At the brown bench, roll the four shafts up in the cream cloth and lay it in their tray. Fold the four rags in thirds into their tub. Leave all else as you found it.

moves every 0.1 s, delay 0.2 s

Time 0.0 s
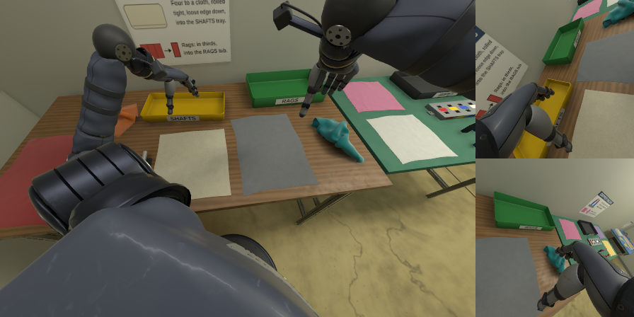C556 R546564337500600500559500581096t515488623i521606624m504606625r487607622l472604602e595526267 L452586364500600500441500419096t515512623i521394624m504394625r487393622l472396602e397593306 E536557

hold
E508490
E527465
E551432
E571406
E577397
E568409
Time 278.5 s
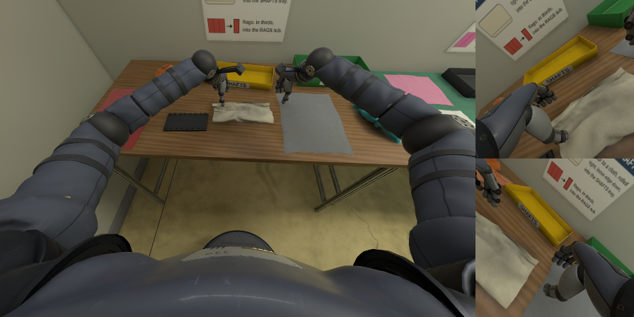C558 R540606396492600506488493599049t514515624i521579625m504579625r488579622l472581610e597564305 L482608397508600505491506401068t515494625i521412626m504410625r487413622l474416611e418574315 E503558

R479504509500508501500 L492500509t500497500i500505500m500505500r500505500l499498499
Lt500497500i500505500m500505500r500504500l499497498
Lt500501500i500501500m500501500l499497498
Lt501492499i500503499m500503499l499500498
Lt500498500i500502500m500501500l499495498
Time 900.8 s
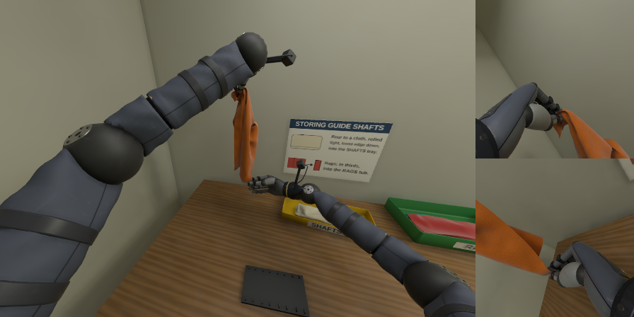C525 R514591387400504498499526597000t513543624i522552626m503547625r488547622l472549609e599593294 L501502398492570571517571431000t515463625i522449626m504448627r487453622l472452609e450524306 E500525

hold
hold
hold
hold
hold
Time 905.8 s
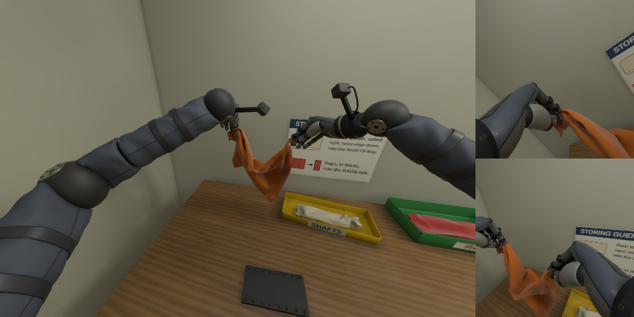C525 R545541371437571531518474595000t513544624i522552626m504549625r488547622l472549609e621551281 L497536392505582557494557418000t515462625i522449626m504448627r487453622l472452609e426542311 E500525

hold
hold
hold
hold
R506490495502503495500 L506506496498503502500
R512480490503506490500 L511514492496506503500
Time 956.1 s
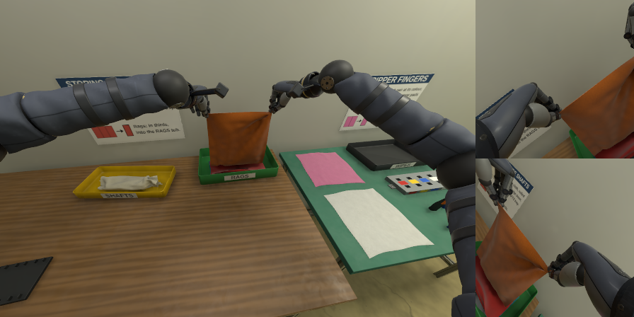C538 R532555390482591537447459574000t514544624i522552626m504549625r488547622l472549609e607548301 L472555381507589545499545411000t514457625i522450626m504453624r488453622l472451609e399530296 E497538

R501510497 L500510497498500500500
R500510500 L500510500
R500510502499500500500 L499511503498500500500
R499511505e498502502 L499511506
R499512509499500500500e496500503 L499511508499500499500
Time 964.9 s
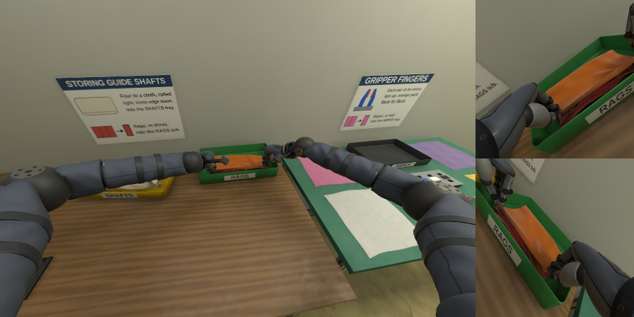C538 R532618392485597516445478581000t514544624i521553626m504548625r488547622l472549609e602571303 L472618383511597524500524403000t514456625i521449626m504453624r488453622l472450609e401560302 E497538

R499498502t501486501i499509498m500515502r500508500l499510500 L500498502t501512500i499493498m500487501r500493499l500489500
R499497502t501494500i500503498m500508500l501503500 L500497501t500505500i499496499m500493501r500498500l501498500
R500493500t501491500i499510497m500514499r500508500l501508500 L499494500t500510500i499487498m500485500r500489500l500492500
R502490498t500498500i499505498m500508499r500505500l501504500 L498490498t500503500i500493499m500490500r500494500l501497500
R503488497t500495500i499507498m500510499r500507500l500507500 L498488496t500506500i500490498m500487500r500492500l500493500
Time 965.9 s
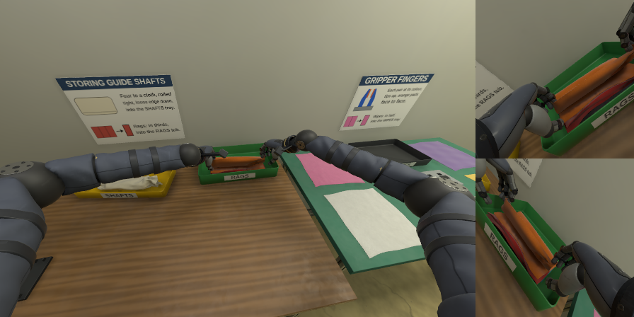C538 R533609391486598515450479584033t515526624i521575624m504573624r487569621l472570609e605566301 L471609381509597522500522403033t515473625i521425624m504426624r488432622l472430609e400552301 E497538

R508466483497512499500t500497500i499497500m500501500 L498465482496497501500i499502501m500499501
R505465482497510499500t500496500i500500501m499499500r500504500l500504500 L501465481497496501500t500504500i500501502m500502501r500496500l500496500
R505465480497509500500i500500501m499497500 L501465480497496501500i501501501m500504500
R504467481498509500500 L501467481498496500500e499480495
R503479488 L501479488499497500500e499485496
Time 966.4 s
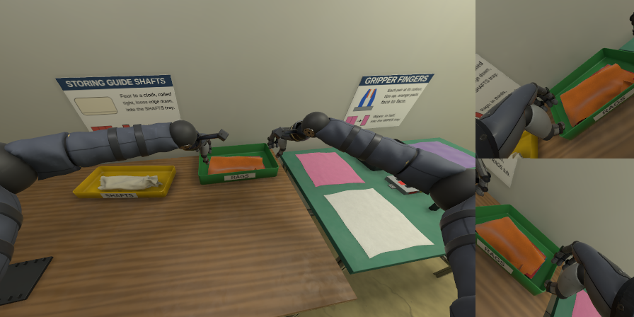C538 R538592383490599514468484593039t515521624i521574625m504577625r487573622l472575609e609558299 L470592373506598516503516401040t515479624i520424625m504423625r488427622l472425609e398543299 E497538

hold
R499501501499500500500
L500501501499500500500
R500500500
L500499499
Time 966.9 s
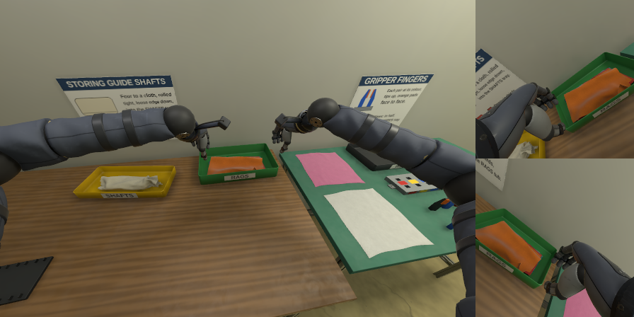C538 R539583378491599513475486596040t515520624i521575625m504575625r487575622l472577609e611554297 L470583368505599515507514401040t515480624i521425625m504425625r488425622l472423609e398538297 E497538

hold
hold
hold
hold
L500500500
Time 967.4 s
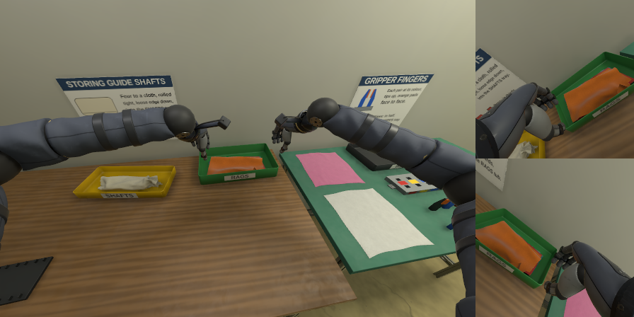C538 R539583378491599512475486596040t515520624i521575625m504575625r487575622l472577609e611554298 L470583368505599514507514401040t515480624i521425625m504425625r488425622l472423609e398538297 E497538

hold
hold
R492510505498507499500t500501500r500499500l500499500 L495495495500501495500t500499500r500501500
R485519509497513498500t501505499i500497499m500499500r500498500l500498500 L490490489501502491500r500502500l500501500
R480523511496515498500t500502500i500497500m500498500e474500520 L485488486501502489500t501495499i500502500m500501500
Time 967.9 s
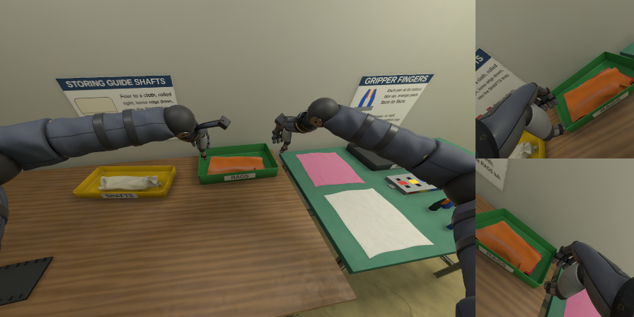C538 R539583378491599512476486596040t515520624i521575625m504575625r487575622l472577609e609555299 L470583368506599514507514401040t515480624i521425625m504425625r488425622l472423609e396538296 E497538

R480522512496516498500t500503500i500498500m500499500r500497500l500498500 L485488486501502488500t500499500m500502500l500502500
R482523512497516498500t500500501i500499500m500498500r500498500 L488488486501503488500t500496499m500501500
R483525511497516498500t500503500i500499500m500499500r500498500l500498500 L489488487501503489500t500501500i500501500m500502500r500501500
R483525512496516498500t500501500i500498500m500497500 L488488487500502488500t500497500i500501500m500501500
R483526512496516499500t500504499m500499500r500498500l500498500 L487488487500502486500t500501500i500501500m500502500r500501500l500501500
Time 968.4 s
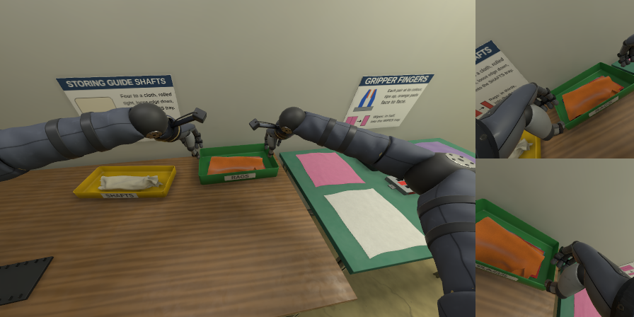C538 R530594383497600507502493600035t515523624i521572625m504573625r487572622l472574609e597556308 L465577361524596516506514401036t515478624i521427625m504427625r488427622l472425609e385541288 E497538

R482527512497516499500t499500500i500498500m500498500 L487489486501502486500t500497500i500502500m500501500
R484526510497515499500t500504499m501500500 L489491487501502487500t500502500i500501500
R490516506498510500500t500499500m500498500 L494494492500501492500
Rt501504500i500498500m500499500
Rt500498500i500500501 L501499500
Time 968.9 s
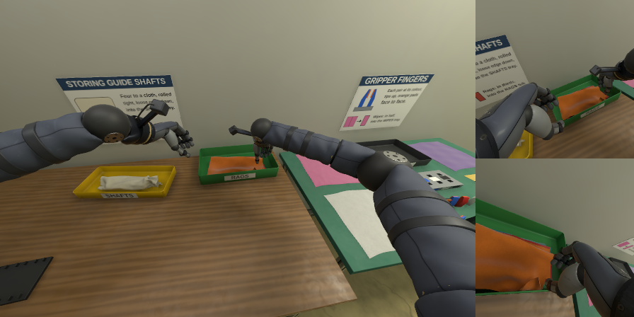C538 R521610390500600500532500595029t515526624i521569625m504571625r487570621l472572609e577562316 L459571354548586516506514401032t515476624i521429625m504429625r488428622l472426609e373547273 E497538

Rt500498500i500501500 L501499500500500500500
R500501500i500501500
R499508500
R500517500e501505499
R501522500
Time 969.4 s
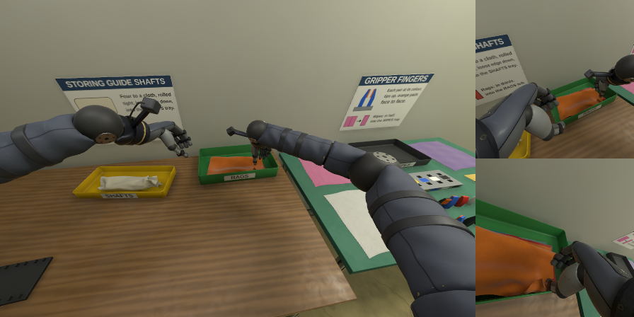C538 R520610390500600500534500594030t515525624i521569625m504570625r487570621l472572609e576562316 L459570353549586515506514401034t515478624i521429625m504429625r488428622l472426609e373547273 E497538

R502520499t500503501i500496500m500497501r500496500l500496500
R500513497t500502500i500498500m500500501
R499504496t501507499i500496499m500498500r500495500l500494500
R498500496t500505500i500495500m500494500r500495500l500495500
R499499495t500507500r500495500l500494500
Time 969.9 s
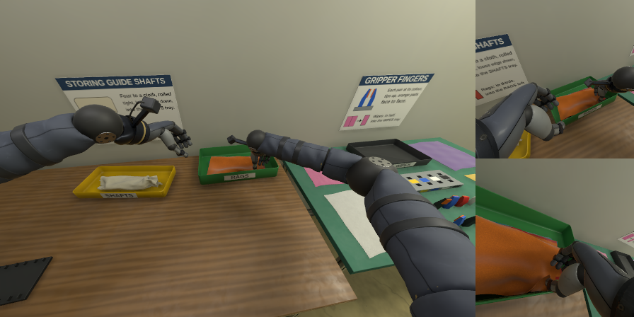C538 R520619389500600500533500594026t515527624i521567625m504568626r488566621l472569609e577565316 L459570353549586515506514401034t515478624i521429625m504429625r488428622l472426609e373546273 E497538

R499500495t499502501i500496501m500494500r500495500l501495500
R499500496t500503500i500495500m500494499r500495500l501494500
R498500496t500503501i500494500m500494500r500495500l500494500 L500500500
R498500496t500503500i500493500m500495500r500495500l500494500
Rt500504500i500494500m500495500r500495500l500494500
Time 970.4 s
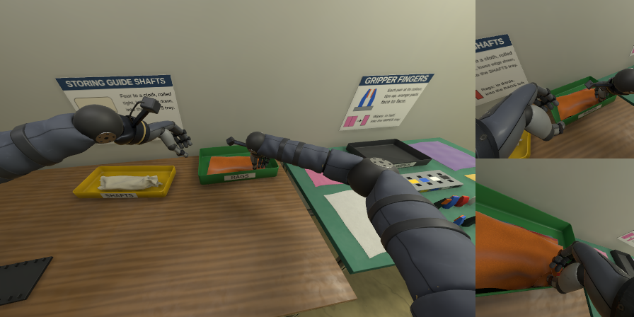C538 R520619387500600500534500594010t515535624i521560626m504559625r487558622l473560609e577565315 L459570353549586515506514401034t515478624i521429625m504429625r488428622l472426609e373546273 E497538

Rt500505500i500493500m500494500r500495500l500494500
Ri500493499m500495500r500495500l500494500
Rt500505500i500493499m500494500r500495500
Rt500507499m500495499r500495500
Rt500506499i500496499m500499500
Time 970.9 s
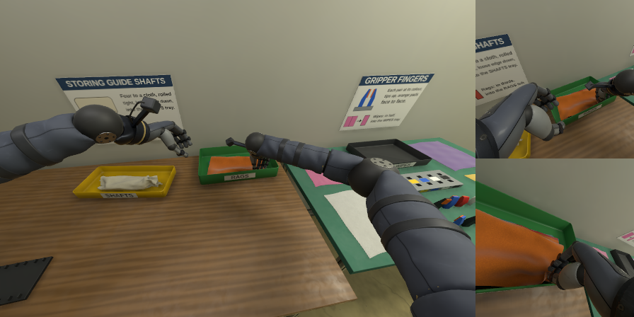C538 R519619386500600500533500594000t515538625i521553626m504552626r487552622l472551610e577566315 L459570354549586515506514401034t515478624i521429625m504429625r488428622l472426609e373546273 E497538

Rt501510497i499493498m500499499
R500498500t501515494i499489496m500498498
R500492500t502519493i498488495m500496498
R500485502t502517494
R500482504t502512496i498491497m501499500
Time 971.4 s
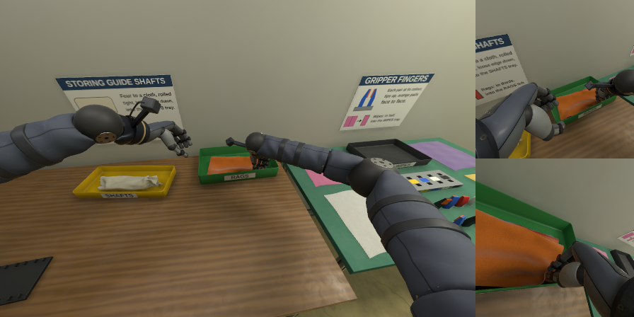C538 R519618386500600500533500594000t514540625i522552626m504548624r487547622l472550610e577565315 L459570353549586515506514401034t515478624i521429625m504429625r488428622l472426609e373546273 E497538

R499482506t502510497
R498482507
R498484506t502511496
R500490504t502512496
hold
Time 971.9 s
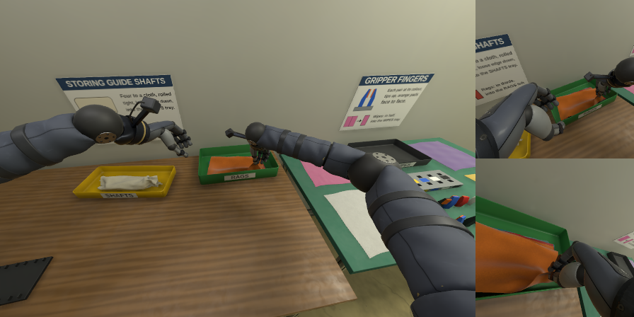C538 R519610389500600500533500594000t513540625i521552626m504548625r487547622l472549610e576562316 L459570354549586515506514401034t515478624i521429625m504429625r488428622l472426609e373546273 E497538

Rt503513496i500491497
hold
Rm500498499
hold
Rt502514496i498490497
Rt502514495
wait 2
Ri499489496
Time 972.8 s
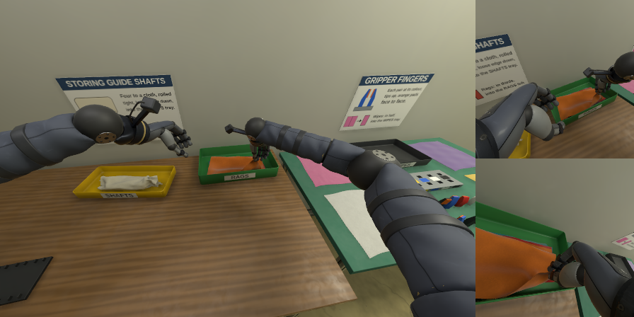C538 R519608390500600500533500594000t514541625i521552626m504548625r487547622l472549610e575561316 L459570354549586515506514401034t515478624i521429625m504429625r488428622l472426609e373546273 E497538

Rt503514495
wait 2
Rt502515495
Ri498489496
hold
Rm500497498
R499495501501499499500t503516494i498489496e500493500
R496480505505497499500
R493465509508495499500i498489496
R493458511509494498500
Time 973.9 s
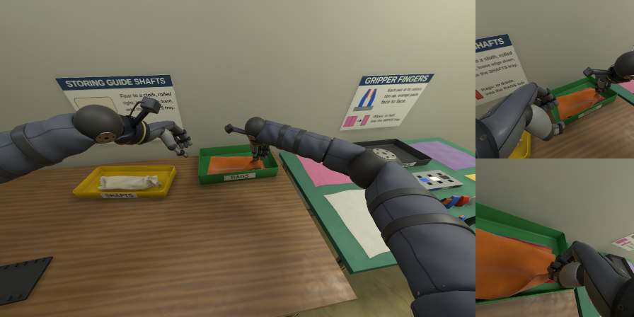C538 R518604391501600503532497595000t513541625i522551626m504548625r487547622l472549610e575558316 L459570353549586515506514401034t515478624i521429625m504429625r488428622l472426609e373546273 E497538

R493458511510494498500
R493460510510494498500
R493461507509493499500e501483499
R494462505507494499500t504516494e501482498
R496463503506495500500e501482498
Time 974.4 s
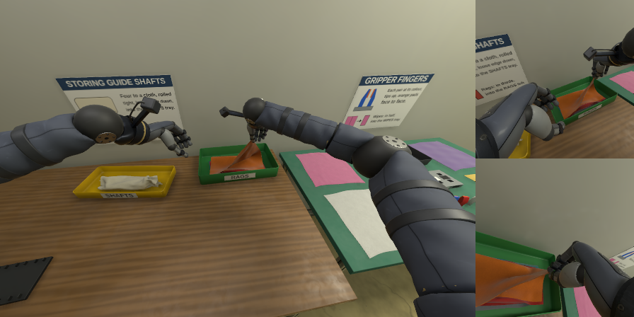C538 R515583397502598520520480596000t513542625i522551626m504548625r487547622l472549610e575550316 L459570353549586515506514401034t515478624i521429625m504429625r488428622l472426609e373547273 E497538

R496465502506495500500
R496465501507495500500
R496465500506495500500
R497465499506496500500
R497465499506496500500
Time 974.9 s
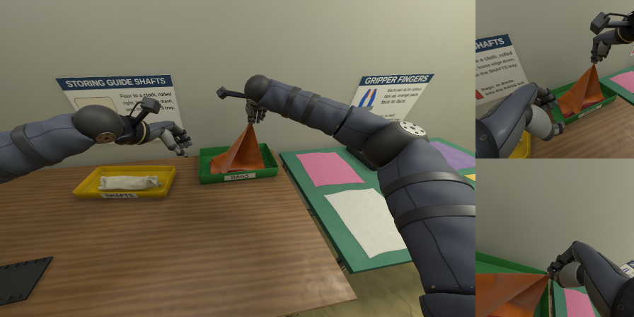C538 R512563398501595531511469594000t513542624i522551626m504549625r487547622l472549610e575542315 L459570354549586515506514401034t515478624i521429625m504429625r488428622l472426609e373546273 E497538

R497465499506495500500
R497465500506495500500e502485496
R497466499506495500500e501484496
R498467499506495500500
R499467498506495500500
